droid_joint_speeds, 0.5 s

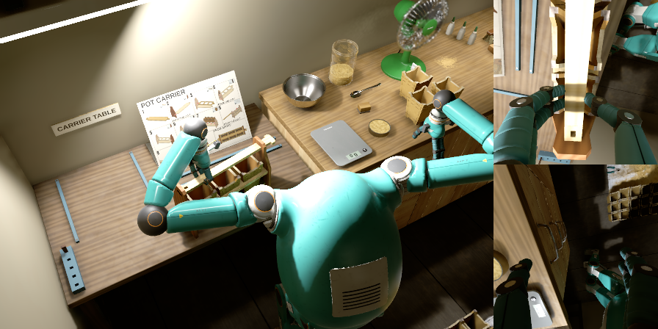R joints 109 140 -76 130 113 -92 -169, 263 -464 157, -1 0 -100, -100 -9 2, 126, tips 0 -76 146, 12 74 147, -12 74 147. L joints 145 124 -86 133 120 -109 67, 286 379 219, 1 0 -100, -91 -41 -1, 24, tips 0 20 145, 12 -21 146, -12 -21 146. Torso joints 391. Base. Camera -743 448 1443, 64 -14 -75, -24 -97 -2

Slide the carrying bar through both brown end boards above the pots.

[0.00, 0.00, 0.00, 0.00, 0.00, 0.00, 0.00, 0.00, 0.000, 0.000, 0.000, 0.000, 0.000, 0.000, 0.000, 0.000, 0.000, -0.32, 0.17, 0.26, -0.05, -0.01, 0.00, -0.26, 0.93, 0.000, 0.000, 0.000, 0.000, 0.000, 0.000, 0.000, 0.000, 0.000, -0.001, 0.000, 0.000, 0.000]
